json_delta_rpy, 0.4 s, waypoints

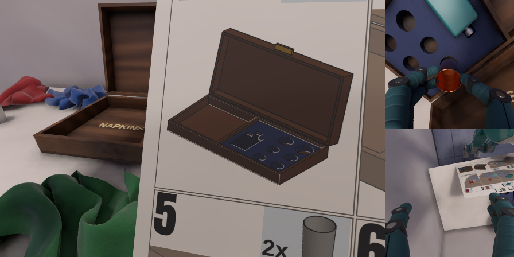R 310 -393 475, 0 0 -100, 0 100 0, 126, tips 0 -75 146, 12 74 147, -12 74 147. L 593 71 94, 0 0 -100, 61 79 0, 34, tips 0 25 145, 12 -25 146, -12 -26 147. Base. Head 17 29. Camera 195 27 204, 84 26 -48, 30 -96 0

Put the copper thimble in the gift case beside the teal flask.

{"right": {"position": {"x": -0.9, "y": 0.3, "z": -0.4}}, "left": {"position": {"x": 0.0, "y": 0.0, "z": -20.0}, "rotation": {"roll": -0.3, "pitch": 0.3, "yaw": -0.5}, "grip": 0.15, "thumb": {"thumb_x": 0.0, "thumb_y": -9.5, "thumb_z": -2.6}, "index": {"index_x": 0.0, "index_y": 7.5, "index_z": -1.9}, "middle": {"middle_x": 0.0, "middle_y": 9.4, "middle_z": -2.1}}, "base": {"forward": -0.2, "left": 0.3, "turn_left": 0.0}, "head": {"pan": -0.1, "tilt": -0.1}}
